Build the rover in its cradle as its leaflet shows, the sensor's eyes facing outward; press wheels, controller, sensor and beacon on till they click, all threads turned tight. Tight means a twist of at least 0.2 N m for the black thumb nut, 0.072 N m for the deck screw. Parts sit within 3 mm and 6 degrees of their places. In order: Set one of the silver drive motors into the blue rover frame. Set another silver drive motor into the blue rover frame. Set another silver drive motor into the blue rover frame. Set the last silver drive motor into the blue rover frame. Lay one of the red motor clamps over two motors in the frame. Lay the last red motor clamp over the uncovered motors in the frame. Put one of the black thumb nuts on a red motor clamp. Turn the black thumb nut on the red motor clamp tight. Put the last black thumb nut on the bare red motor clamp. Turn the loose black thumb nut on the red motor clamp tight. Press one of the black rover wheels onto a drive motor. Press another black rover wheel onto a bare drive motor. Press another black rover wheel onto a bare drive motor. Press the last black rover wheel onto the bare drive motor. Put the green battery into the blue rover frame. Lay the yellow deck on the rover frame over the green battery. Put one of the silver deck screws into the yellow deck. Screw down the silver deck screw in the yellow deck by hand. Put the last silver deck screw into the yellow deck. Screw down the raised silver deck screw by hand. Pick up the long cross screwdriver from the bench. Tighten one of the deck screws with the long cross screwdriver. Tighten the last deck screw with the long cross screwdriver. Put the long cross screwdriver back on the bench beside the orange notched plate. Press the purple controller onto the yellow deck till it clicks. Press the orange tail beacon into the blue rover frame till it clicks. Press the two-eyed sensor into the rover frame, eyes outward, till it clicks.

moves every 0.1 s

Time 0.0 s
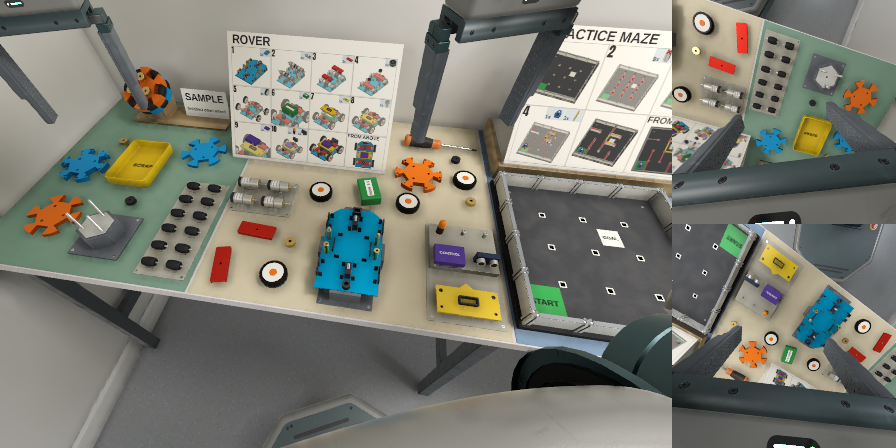C553 R548565342500600500404500472128e630512325 L405574363500600500404500472128e369519287

R500499499 L500499499
L500503499500498500500
L501509501500494500460
L502522503500486500460
L502536506500478500460
L503550508500470500460
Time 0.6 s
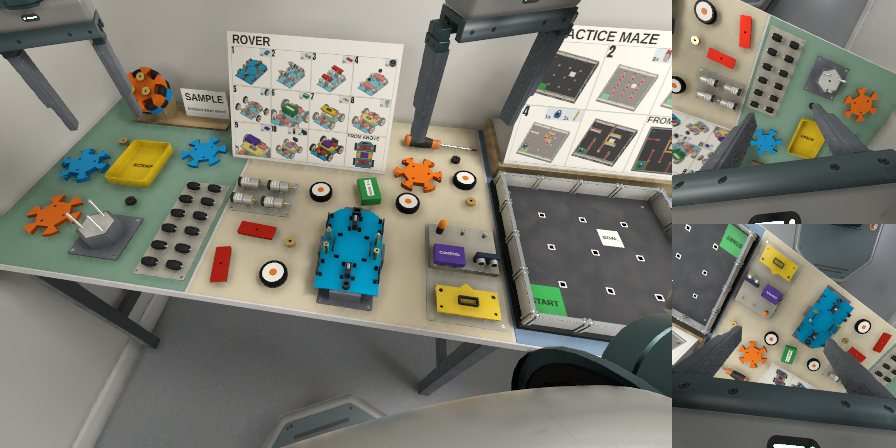C553 R548565342500600500404500472128e630512325 L406580364500600500408500460080e369522288

L504560509500464500461
L505565510501461500500
L505567510501460500500e505530512
L505567510501459500500
L505567510501459500500
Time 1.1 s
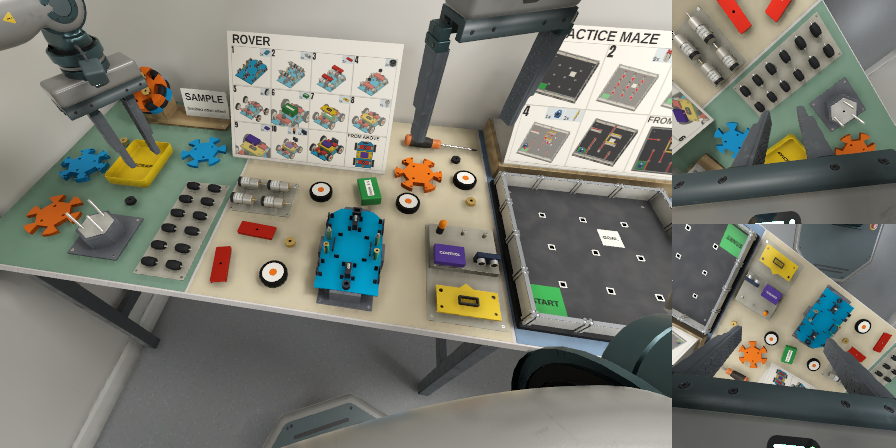C553 R548565342500600500404500472128e630512325 L407605368500600500442500419041e370533292

L504565511501460500500
L504561510500462500500
L503551508500469500500
L503537506501477500500
L502523503501486500500
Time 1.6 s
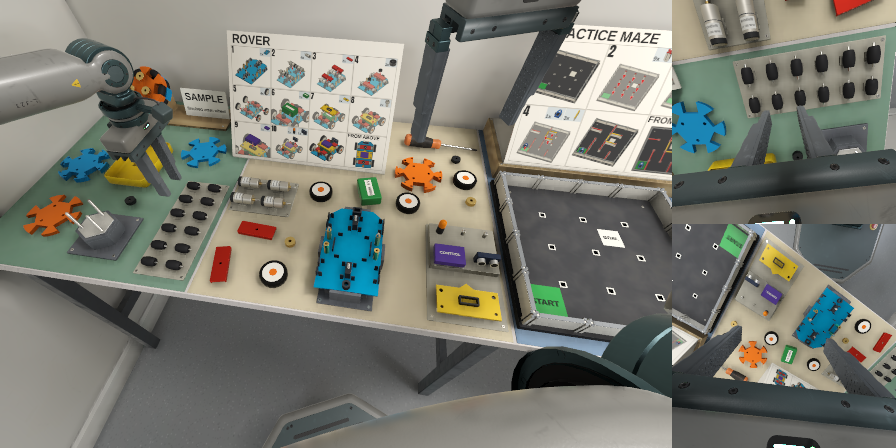C553 R548565342500600500404500472128e630512325 L409629372500600499487499401041e374545297

hold
hold
hold
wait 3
L499498498
hold
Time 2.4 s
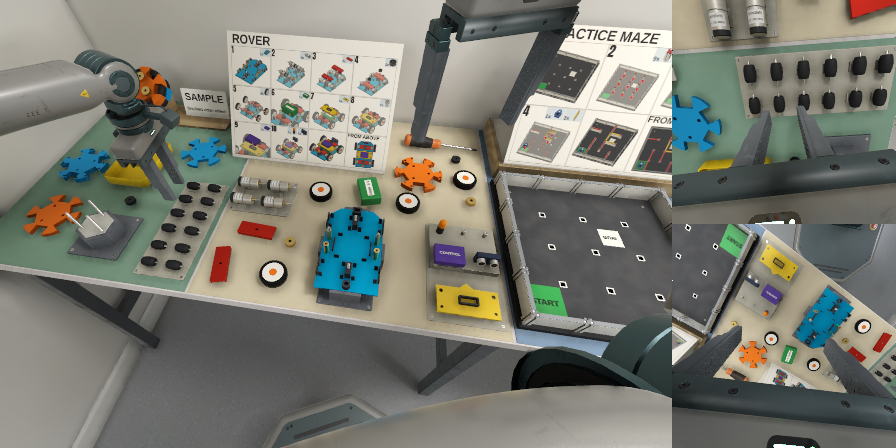C553 R548565342500600500404500472128e630512325 L409632373500600500493500400041e374547297

hold
hold
B500498499
B500489495
B501474488
B502459482
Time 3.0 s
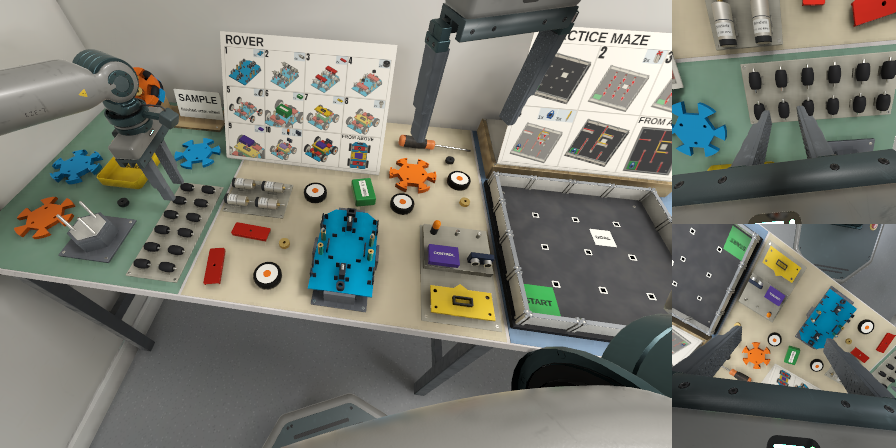C553 R548565342501600500404501472128e632512326 L410632373501600500493500400041e376547298

B502451479
B501451479
B501461482
B501477489
hold
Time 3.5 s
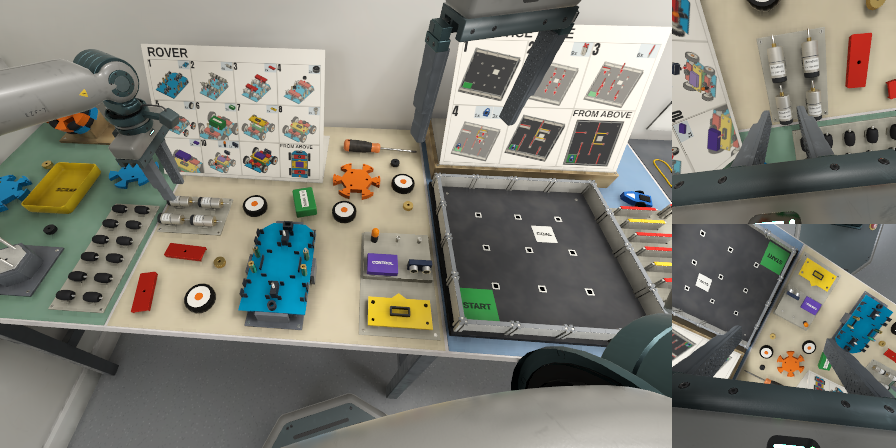C553 R547566341499600500404499472128e626512324 L408631372499600500493499400041e371547296

L493501497
hold
hold
hold
hold
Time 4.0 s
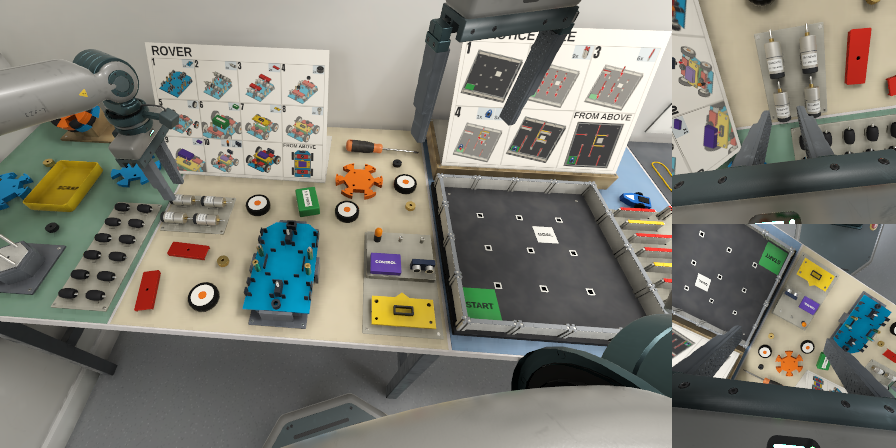C553 R548565342500600500404500472128e630512325 L409632373500600500493500400041e374547297

hold
hold
hold
R499499498
hold
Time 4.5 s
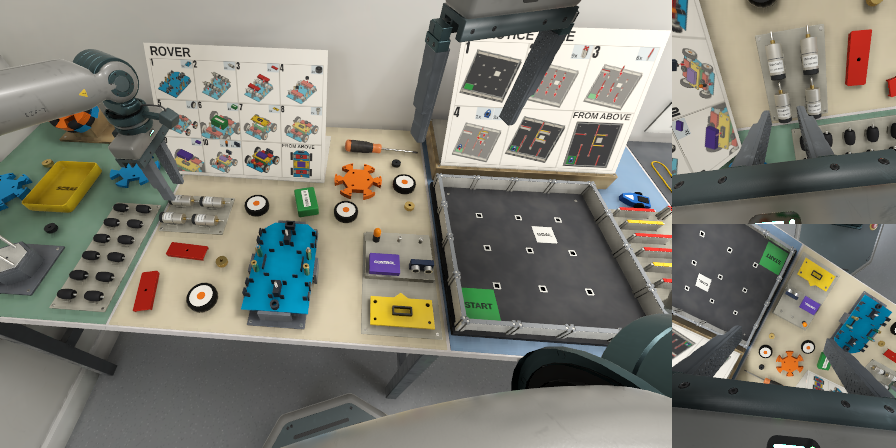C553 R548565342500600500404500472128e630512325 L409632373500600500493500400041e374547297

hold
R500499499 L500502499
L500506499
L501512499
L501517500
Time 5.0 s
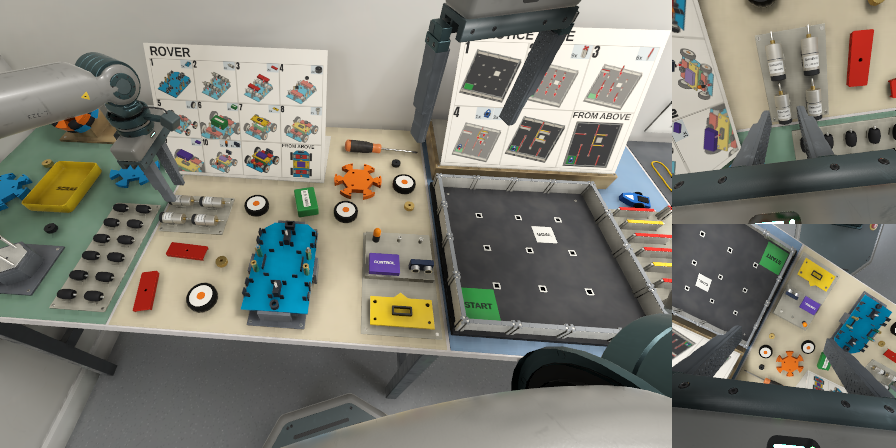C553 R548565342500600500404500472128e630512325 L409633373500600500493500400041e374548297

L501520499
L500520499
L500516499
L500511499
L500506499
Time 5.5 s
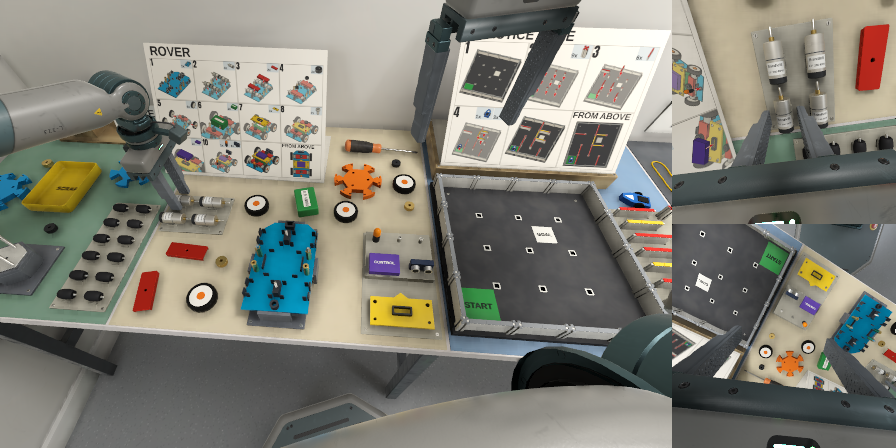C553 R548565342500600500404500472128e630512325 L409641373500600500493500400041e375552298

hold
hold
hold
L500499499501499500460
hold
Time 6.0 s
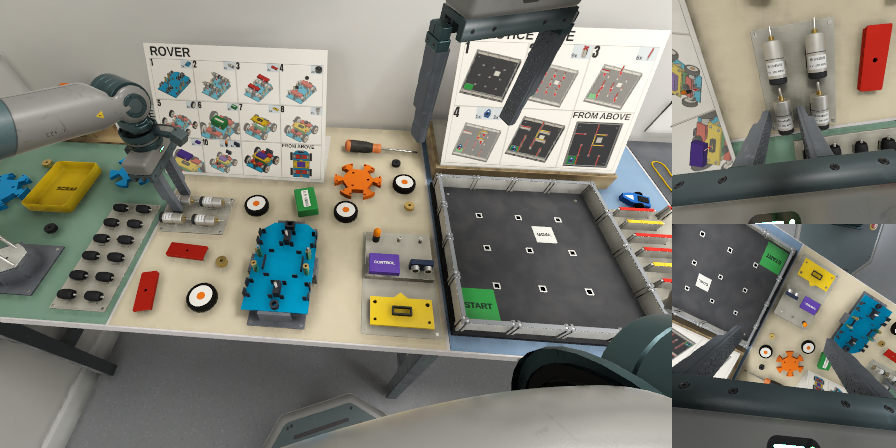C553 R548565342500600500404500472128e630512325 L409642373500600500493500400026e375553298

L500499499500500500500
hold
hold
hold
L500497499
L500494499
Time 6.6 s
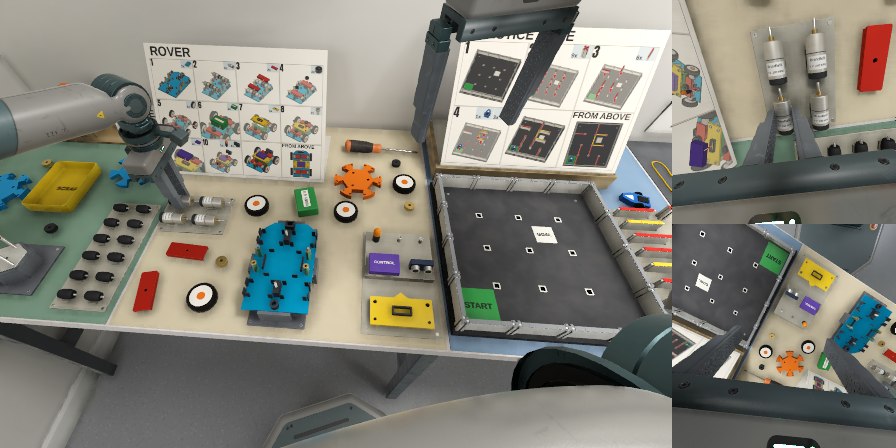C553 R548565342500600500404500472128e630512325 L409642373500600500493500400024e375553298

L500489499
L500484498
L503480496
L507477493
L517476484
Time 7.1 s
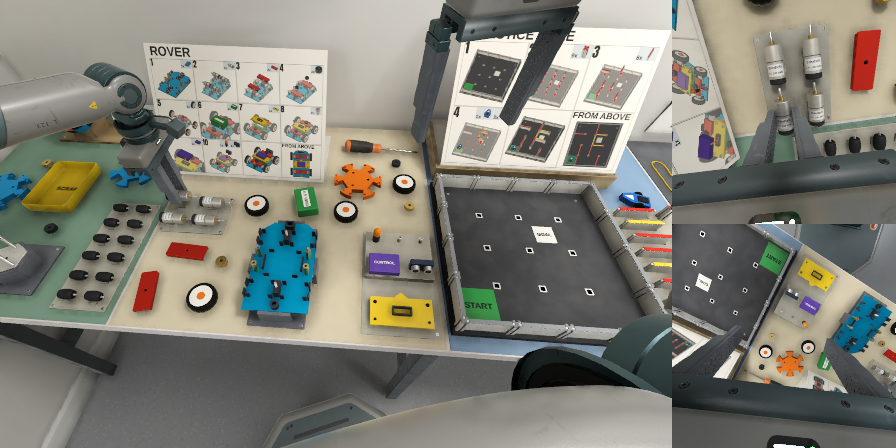C553 R548565342500600500404500472128e630512325 L410636372500600500493500400024e374549297

L528477475
L540480464
L549482458
L554483454e502485501
L556484452
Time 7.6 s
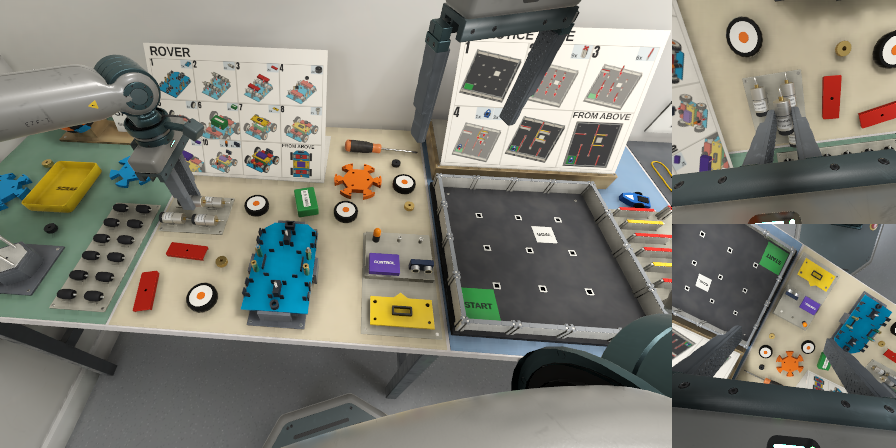C553 R548565342500600500404500472128e630512325 L426628359500600501493501400024e372544295

L556484452
L556484451
L556485451
L557487451
L557491451
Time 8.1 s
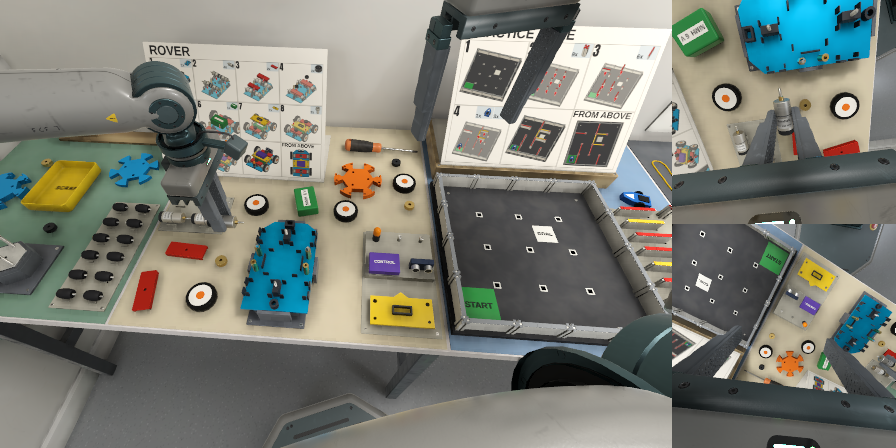C553 R548565342500600500404500472128e629512325 L449621341500600501493501400024e377538299

L557493451
L557496451e535494524
L557498451
L554501453
L550504456
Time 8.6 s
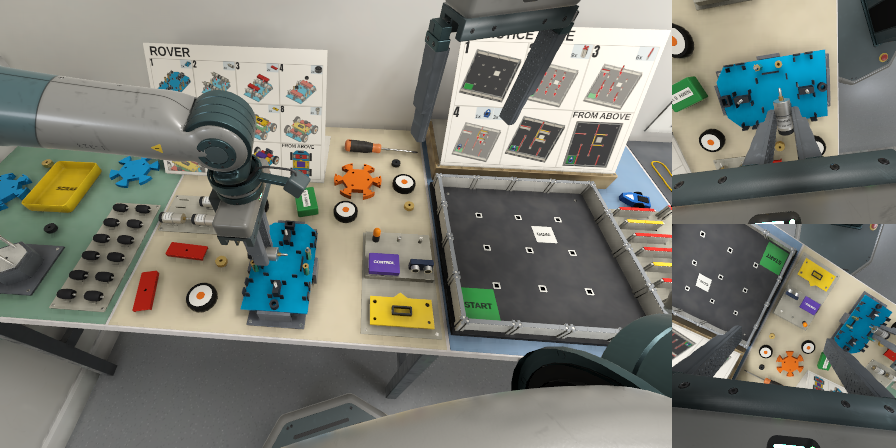C553 R548565342500600500404500472128e629512325 L473621322499600500493500400024e391537309

L539509465
L528514474
L516515485
L507513492
L502508497
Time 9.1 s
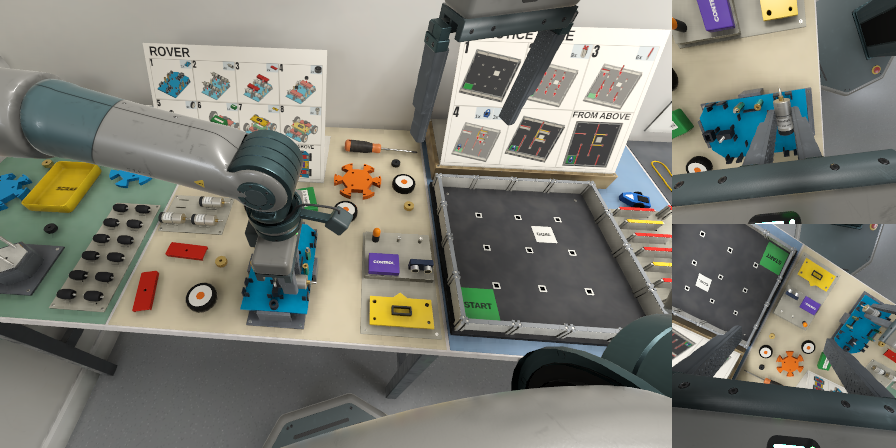C553 R547565342500600500404500472128e629512325 L484626312500600500493500400024e402541315

hold
hold
hold
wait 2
L499500499
L498502498500499500500
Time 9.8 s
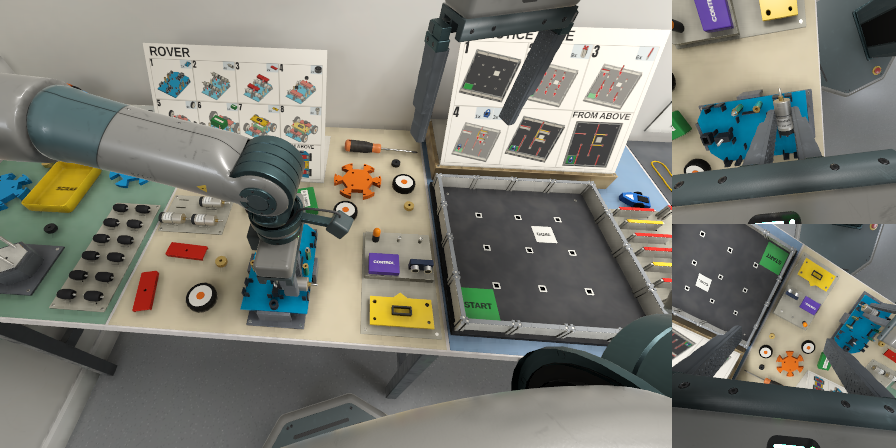C553 R547565342500600500404500472128e629512325 L484627312500600500493500400024e402542315

L498504498
L498507498
L499509499
L499511499
L499511499
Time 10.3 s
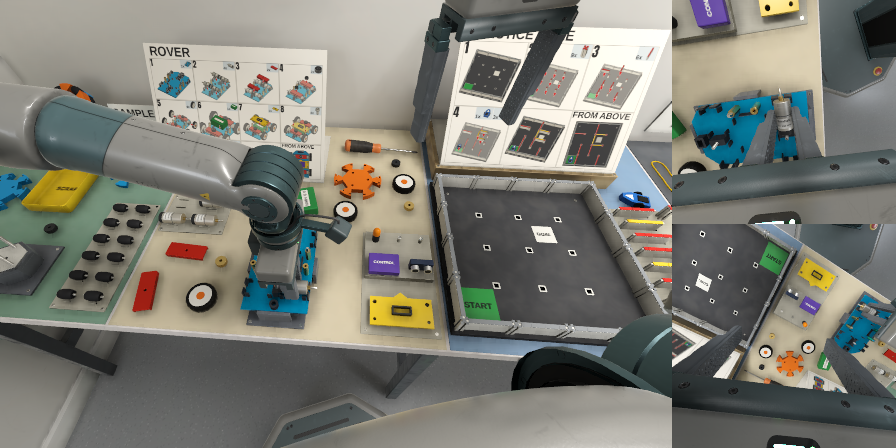C553 R547565342500600500404500472128e629512325 L484631312500600500494500400024e401544315

L499509499
L500507499
hold
hold
hold
L499501499500500500510
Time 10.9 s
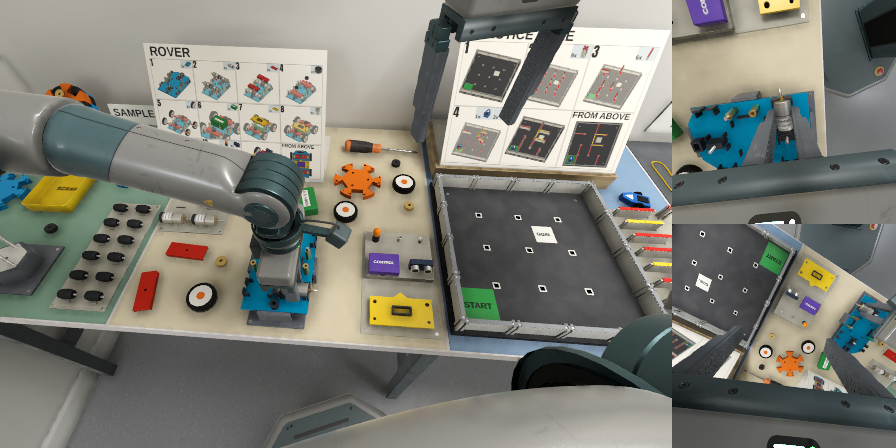C553 R547565342500600500404500472128e629512325 L484633312500600500494500400024e402546315

hold
hold
hold
L499497498
L499495498
L500489499
